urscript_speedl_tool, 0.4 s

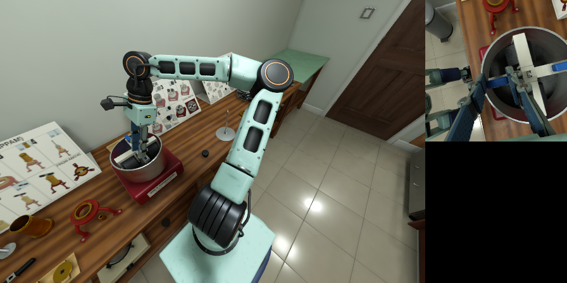R -270 407 321, -28 91 -30, -73 0 68, 37. Base. Camera 673, 0 75 66, 100 0 0

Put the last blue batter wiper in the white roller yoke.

speedl(in_tool([-0.018, 0.000, 0.043, 0.00, 0.00, 0.00]), a=5)
rq_move(207)
set_base([0.000, 0.000, 0.000])
